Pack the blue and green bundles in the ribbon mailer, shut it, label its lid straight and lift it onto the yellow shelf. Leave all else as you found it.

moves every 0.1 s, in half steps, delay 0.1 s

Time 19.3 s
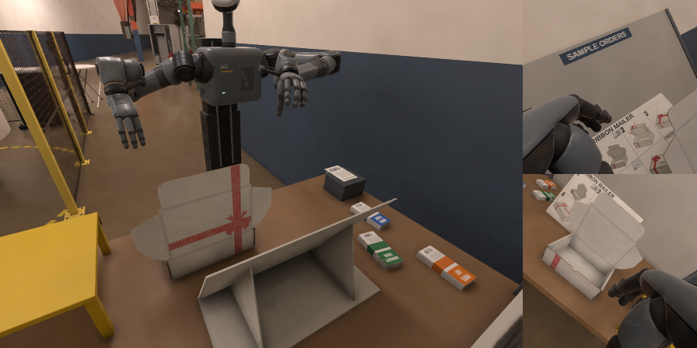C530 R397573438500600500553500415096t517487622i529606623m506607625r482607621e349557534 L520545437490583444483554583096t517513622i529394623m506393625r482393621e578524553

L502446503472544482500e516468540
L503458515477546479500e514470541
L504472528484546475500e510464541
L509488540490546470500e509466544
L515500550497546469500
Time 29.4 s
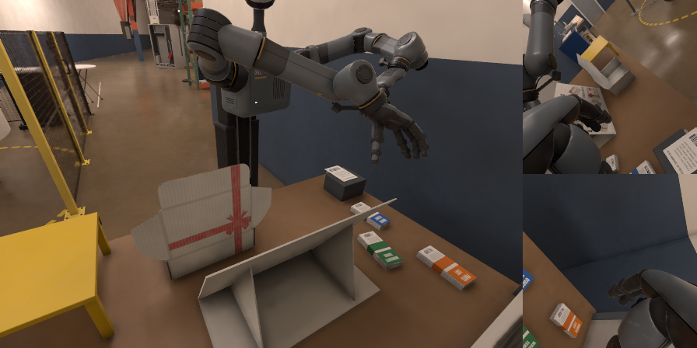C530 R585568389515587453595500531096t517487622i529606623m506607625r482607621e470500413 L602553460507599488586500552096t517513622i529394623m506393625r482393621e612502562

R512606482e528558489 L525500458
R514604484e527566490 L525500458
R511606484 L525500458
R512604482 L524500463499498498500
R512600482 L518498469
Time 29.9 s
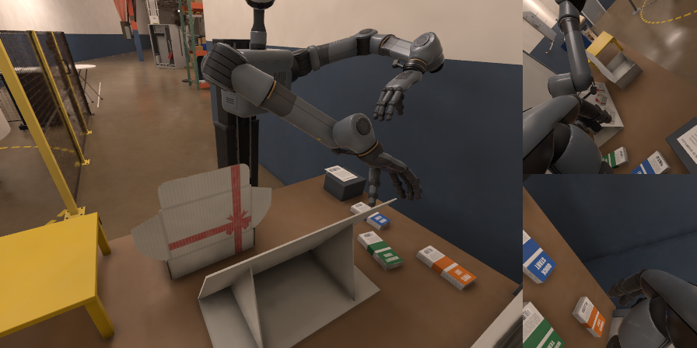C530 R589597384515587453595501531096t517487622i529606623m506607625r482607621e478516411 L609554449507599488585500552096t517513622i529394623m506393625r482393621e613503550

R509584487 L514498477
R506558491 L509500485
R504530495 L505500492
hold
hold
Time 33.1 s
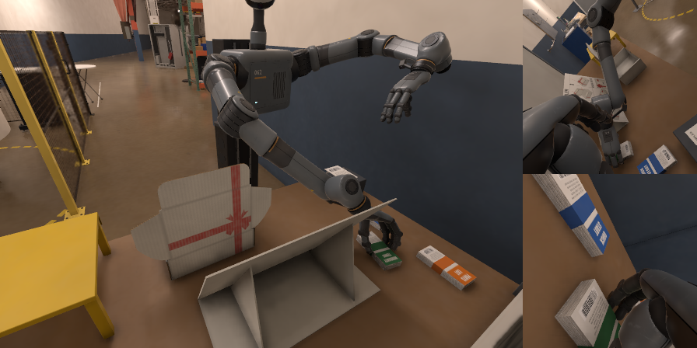C530 R589634379516587452595500531051t516512623i527579625m506580624r485573621e484549415 L612554444508599488585500552096t517513622i529394623m506393625r482393621e613504544

R499428498
R492418498 L497502499
R484410494e482416483 L495522489
R479406490t503520498m500492499 L493546478
R477404486 L490570466
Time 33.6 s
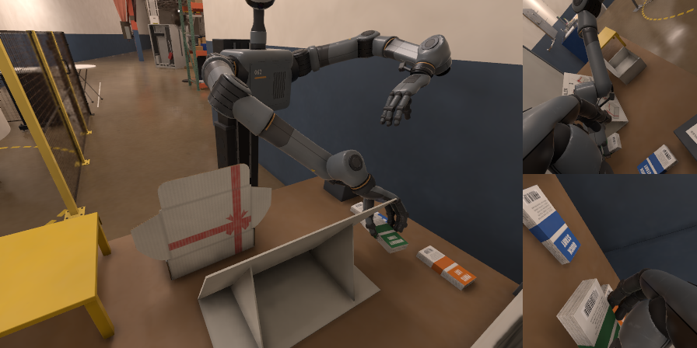C530 R587613378516586452595499531051t516512623i527580624m506580624r485573621e480533411 L612557442508599488585500553096t517513622i529394623m506393625r482393621e613505543

R475406487501500502500 L487582458
R475404490 L488588455
R471402495 L487588458
R467404500 L485588462
R466404506e465422520 L480588465
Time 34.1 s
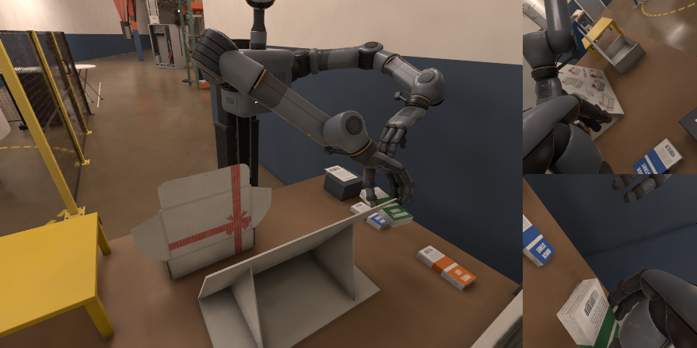C530 R579587375516587452595499531051t517512624i527580624m506579625r485573621e472509411 L609580431507599489585500552096t517513622i529394623m506393625r482393621e613515531

R463406512499500503500 L476590470
R462408515 L474590474e488542467
R460410516 L473590480
R462414515 L472586482
R470430512 L477570486
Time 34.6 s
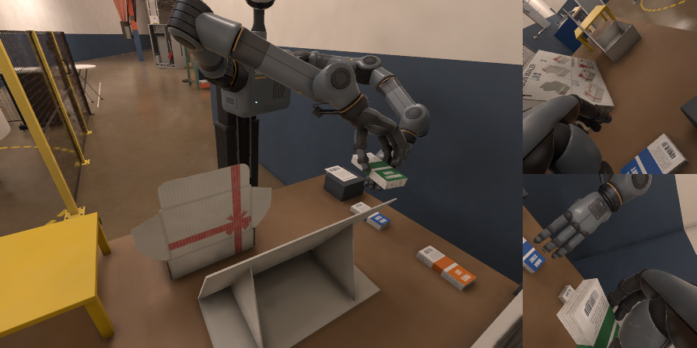C530 R569562379516586452595500531051t517512624i527580624m506579625r485573621e459494416 L602605424507599489585500552096t517513622i529394623m506393625r482393621e610528521

R480448510 L483548492
R490472506 L491526497
hold
hold
hold
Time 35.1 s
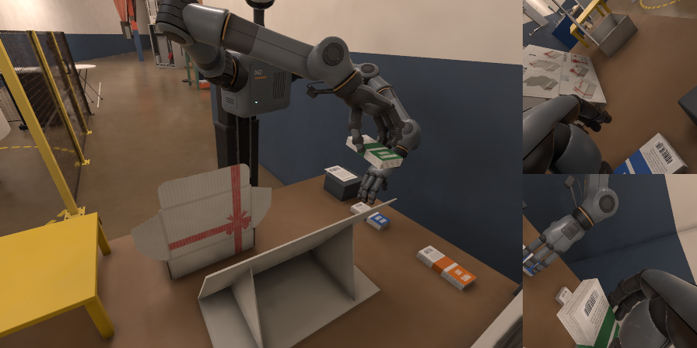C530 R565553380515587452595500531051t517512624i527580624m506579625r485573621e452491418 L599614422507599488585500552096t517513622i529394623m506393625r482393621e608535517

hold
hold
L499522498t500495501i499505501m500506500r501506500
L498546497t500489502i499511501m500511500r501511500
L496558498i499511501m500512500r501512500
L497556499t500488500i499512500m500512500r501512500
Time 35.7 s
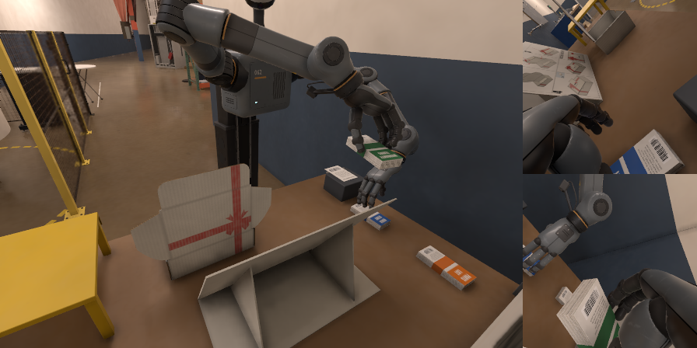C530 R565553380515587452595500530051t517512624i527580624m506579625r485573621e452491418 L598620422507599488585500552087t517505624i528403625m506401625r483401621e607538516

L497552499t500489500i499512500m500512500r501512500
R498498501 L500544500t500490500i499511500m500512500r501512500
L500540500t500488500i499511500m500512500r501512500
L498536501t500489500i500505500m500506500r500505500
L500520500t500502500i500505500m500505500r500505500
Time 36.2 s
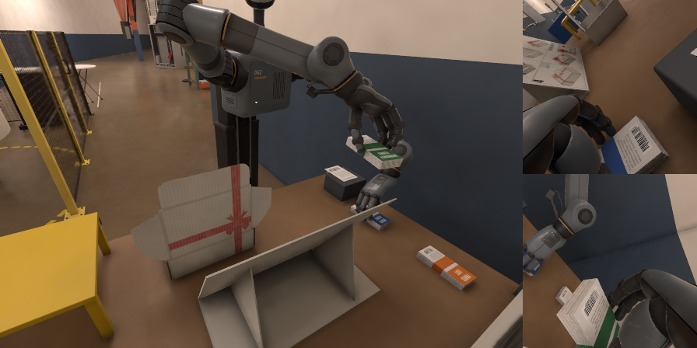C530 R565553380515587452595500530051t517512624i527580624m506579625r485573621e452491418 L598633421507599488585500552054t517490624i527419625m506419625r484420621e603547514

Lt500497500i500502500m500501500r500501500
Lt501489499i500506499m500503499
Lt501479498i499508499m500503499r500502500
Lt501479498i499509499m500504499
Lt502478497i499511498m500507499r500503499
hold
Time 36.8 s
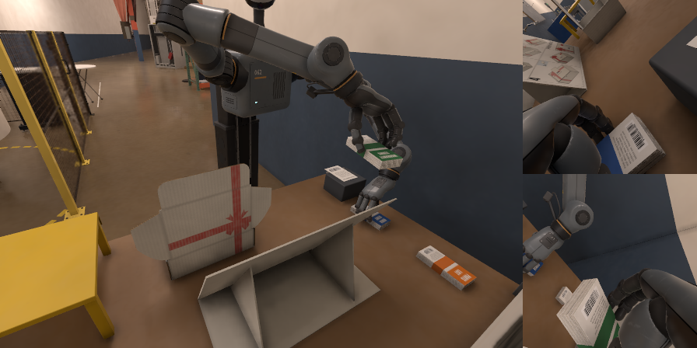C530 R565553380515587452595500530051t517512624i527580624m506579625r485573621e452491418 L598635421508599488585500552052t517489624i526421624m506421624r484421621e602549513

hold
Lr500503500
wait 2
Rt501521497i499488499
hold
L500496500
L500474500
L500444500
L500420500
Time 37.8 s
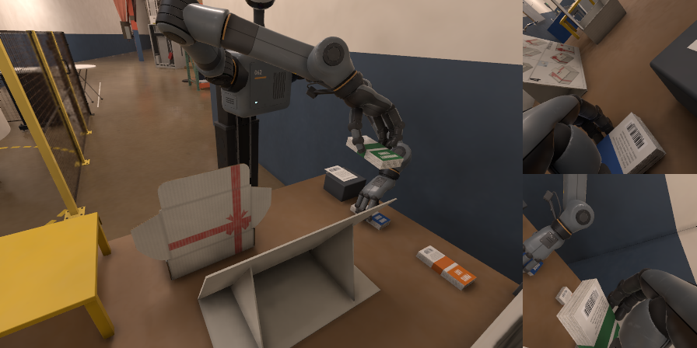C530 R565553380515587453595500530051t516512624i527580625m506579625r485573621e452491418 L598633421508599488585500552052t517489624i526421624m506421624r484421621e603548514

L498408501
L498398501
L498392501
L499392503
L499392506
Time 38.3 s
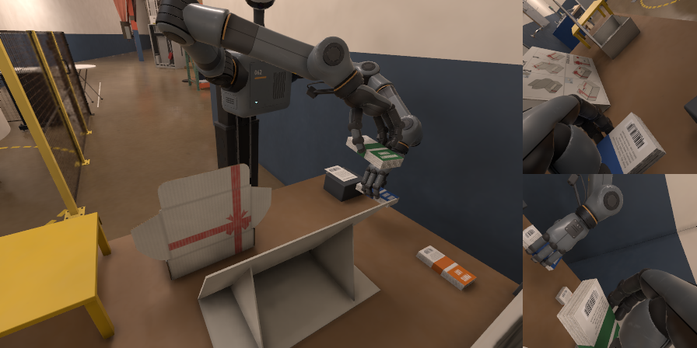C530 R565553380515587453595500530051t516512624i527580625m506579625r485573621e452491418 L598608421508599488585500552052t517489624i526421624m506421624r485421621e609531518

L493390512e507434519
L489392516e505434523
Re502494503 L486394523e504438528
L485396529e503442534
L483398532e501446535
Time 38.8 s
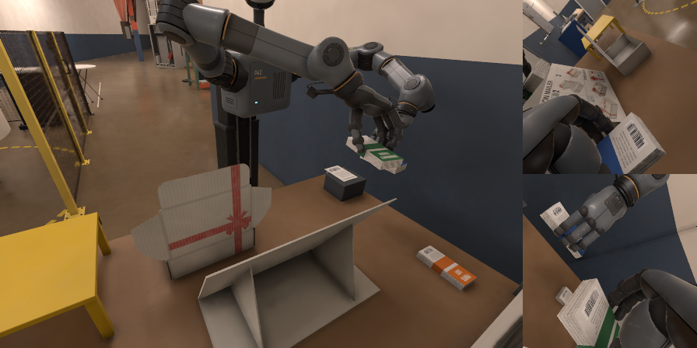C530 R565553380515587453595500530051t516512624i527580625m506579625r485573621e452490418 L596578425508599488585500552052t517489624i526421624m506421624r485421621e611514525

L482402531e498452534
L486418526e497460528
L489442519
L494468509
hold
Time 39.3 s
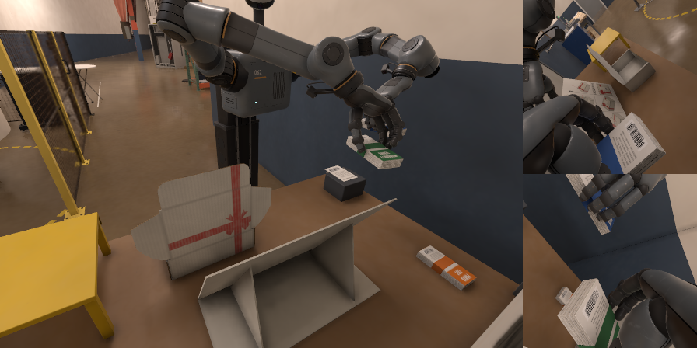C530 R565553380515587452595500530051t516512624i527580625m506579625r485573621e452490418 L592555432508599488585500553052t517489624i526421624m506421624r485421621e611502534

Rt503520497
hold
hold
B500500504
B500500513
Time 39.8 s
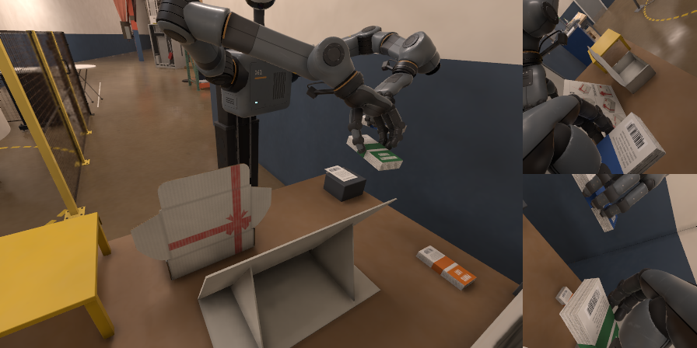C530 R565553380515587452595500530050t517513623i527580625m506577624r485573621e452490418 L592554432507599488585500552052t517489624i526421624m506421624r485421621e611501534

B500500523
R504498502 L503500505 B500500533
R505498504 B500500541
R503498505 B500500549
R500498504500498500500 B500500556
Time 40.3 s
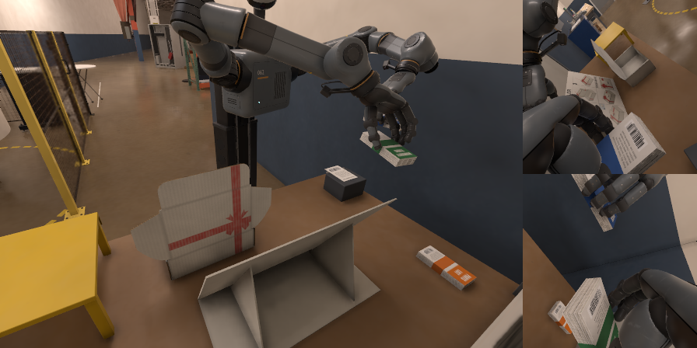C530 R579553388520587454592500539050t517513623i527580625m506577624r485573621e463490415 L601554442509599489580500560052t517489624i526421624m506421624r485421621e610501546

L499498503 B500500561
B500500567
R501498502 B500500572
B500500577
B500500579
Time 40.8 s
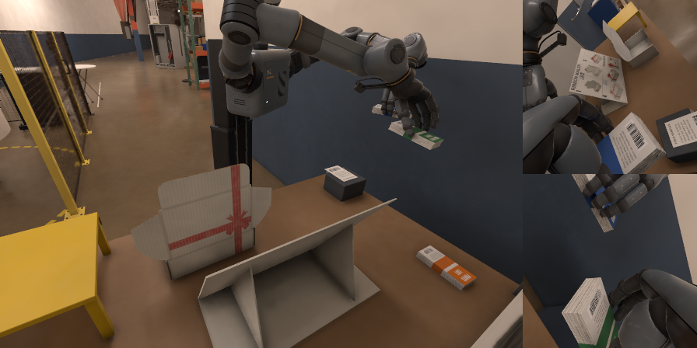C530 R611553414530587461580500561050t517513623i527580625m506577624r485573621e492490413 L619554472511599491563500577052t517489624i526421624m506421624r485421621e603501575

L499498503 B501500581
B501500581
R498498501 B500500582
B500500580
B500500577
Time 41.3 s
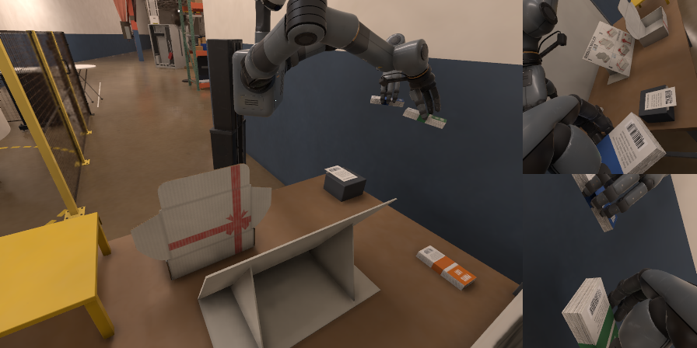C530 R642553457540587471558500582050t517513623i527581625m506577624r485573621e528490419 L632554514513599495537500593052t517489624i526421624m506421624r485421621e586501607

B500500573
B500500569
L499498498 B500500563
B500500557
R498498497 L498498497 B500500550
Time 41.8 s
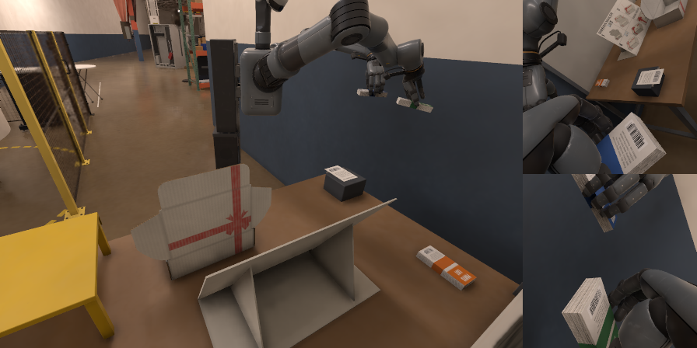C530 R657553501547587483534500594050t517513623i527581625m506577624r485573621e558490434 L632554554514599498511500599052t517489624i526421624m506421624r485421621e562501631

B500500542
B500500533
B501500524
R500500496 L500498496 B501500515
R501500494 B500500506
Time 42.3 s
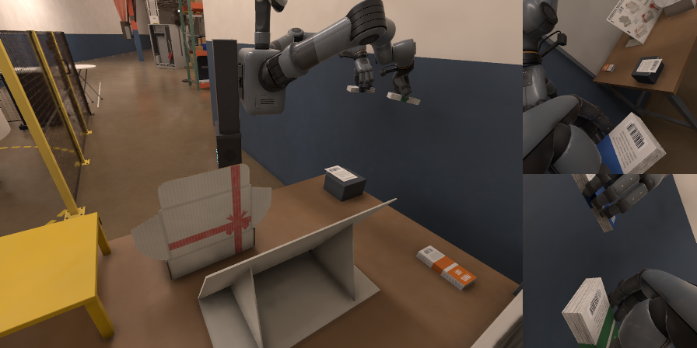C530 R659553527549587490519500598050t517513623i527581625m506577624r485573621e572490446 L627554575514599500496500600052t517489624i526421624m506421624r485421621e547501641

B496500501
L499498498 B488500499
B478500499
B470500499
B462500499
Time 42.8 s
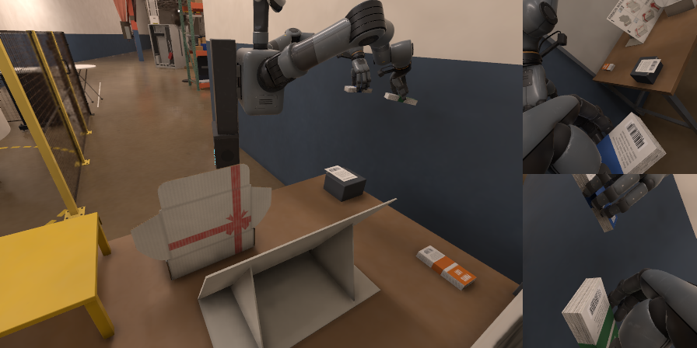C530 R656554527548587491518500598050t517513623i527581625m506577624r485573621e568490446 L623554575514599501495500600052t517489624i526421624m506421624r485421621e541501640

B454500499
Lt500479497i499511499 B447500499
B442500499
B437500499
B435500499
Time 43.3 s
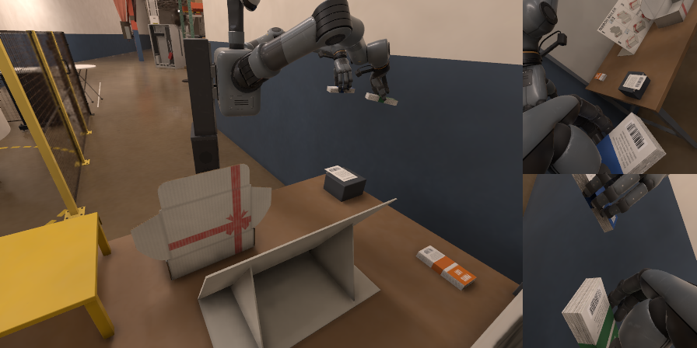C530 R630553521549587491518500598050t517513623i527581625m506577624r485573621e542490440 L597554570514599501495500600052t517489624i526421624m506421624r484420621e516501635

B432500499
B431500500
B431500500
L499498498 B433500500
B436500500
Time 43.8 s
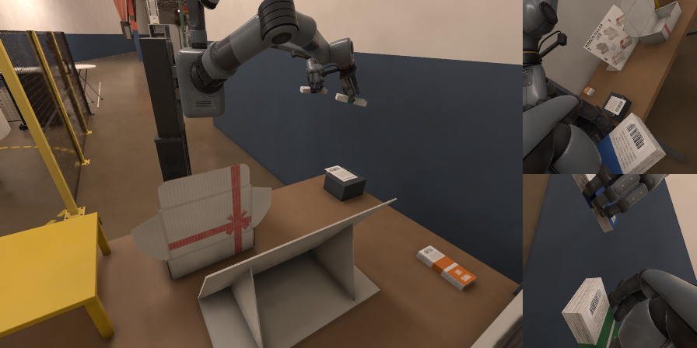C530 R593553513549587491518500598050t517513623i527581625m506577624r485573621e506490432 L560554562514599501495500600052t516489624i526421625m506420624r484420621e480501627

B441500500
B446500500
B453500500
B460500500
B468500500
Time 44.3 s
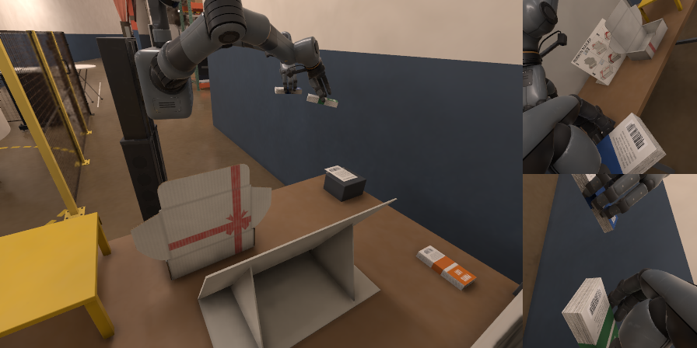C530 R562553507549587491518500598050t517513623i527581625m506577624r485573621e475490425 L529554555514599501495500600052t516489624i526421625m506420624r484420621e449501620

Lt502479497 B476500500
B485500500
B494500499
B499500496
B500500489
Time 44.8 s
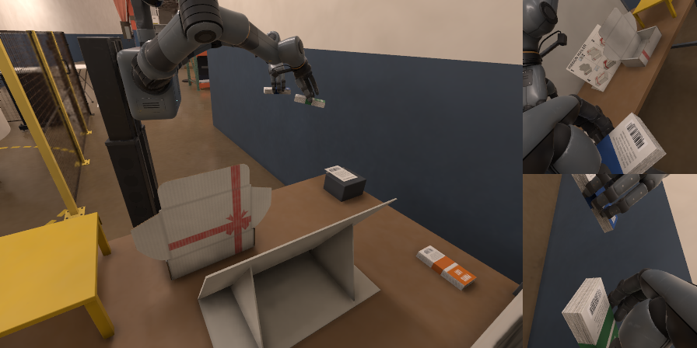C530 R551552504549587491518500598050t517513623i527581625m506577624r485573621e464490423 L518553552515599501495500600052t517489624i526421625m506420624r484420621e438501618

B500500480
R495496496 L495496496500502500500 B500500471
L497496495 B500500463
R498498494500502500500 L500498496 B500500456
B500500450
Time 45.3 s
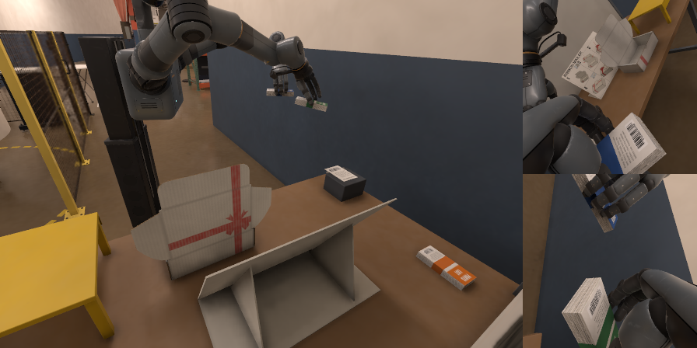C530 R550553490548587487526500596050t517513623i527581625m506577624r485573621e456490416 L521554541514599499504500600052t517489624i526421625m506420624r484420621e447501612

B500500444
B500500438
B500500432
R496498498 L498498497 B500500427
B500500424
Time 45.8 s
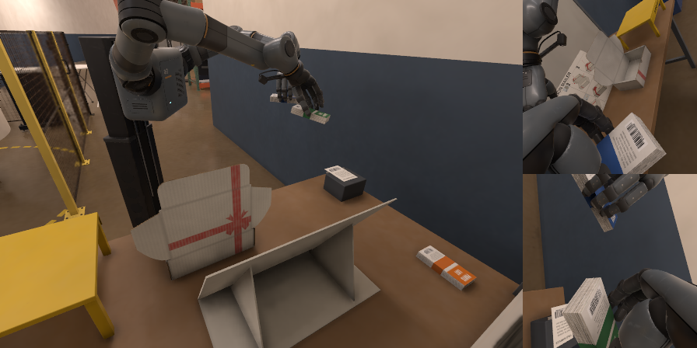C530 R542553453543587476548500588050t517513623i527581625m506577624r485573621e434490402 L525554509513599496526500597052t517489624i526421625m506420624r484420621e468501595

B500500421
B500500418
R497498499 B500500417
B500500417
L497498499 B500500418
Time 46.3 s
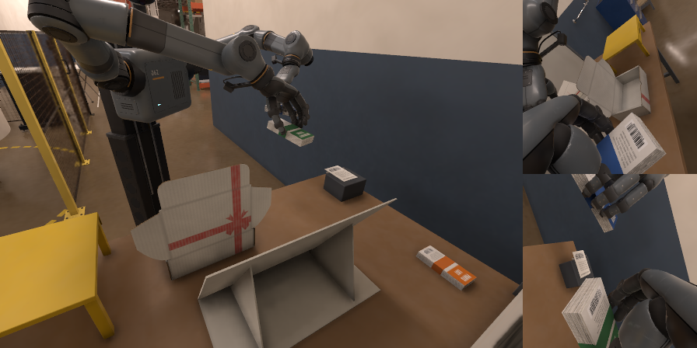C530 R517553407534587464572500570050t517513623i527581625m506577624r485573621e399490391 L518554465512599492554500584052t517489624i526421625m506420624r484420621e489501565

Rt501519498i499486498m500495499 B500500419
B500500420
B500500423
B500500427
R499498503 B500500432
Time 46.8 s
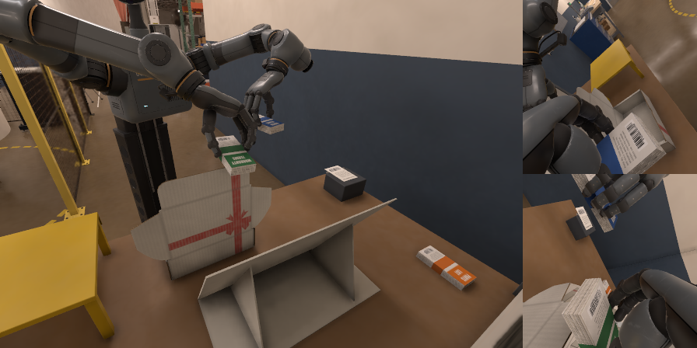C530 R480553371522587456589500545050t516513624i527580625m506577624r485573621e362490391 L498554426509599489576500564052t517489624i526421625m506420624r484420621e501501530

L499498503 B500500438
B500500444
R502498503 B500500451
L502498503 B500500457
B500500464
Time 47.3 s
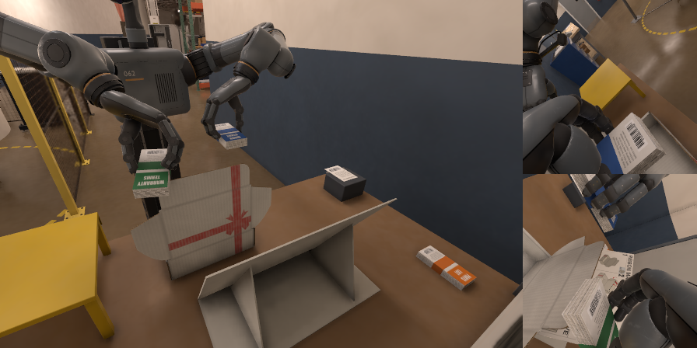C530 R445553352512587452597500523050t516513624i527580625m506577624r485573621e335490398 L475554401506599488589500545052t517489624i526421625m506420624r484420621e502501502

R501498502 B500500472
B500500480
Rt503519497i499486498 B500500489
R504498502 L502500503
hold
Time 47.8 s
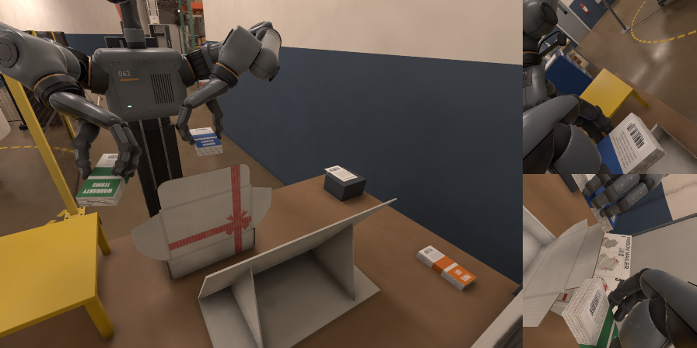C530 R429553346507587451599500514050t516513624i527580625m506577624r485573621e325490403 L464554393505599487593500536052t517489624i526421625m506420624r484420621e501501490

L504498502
hold
hold
R501498528500494500500 L507514503
R506498558500490500500 L517532508500498500500
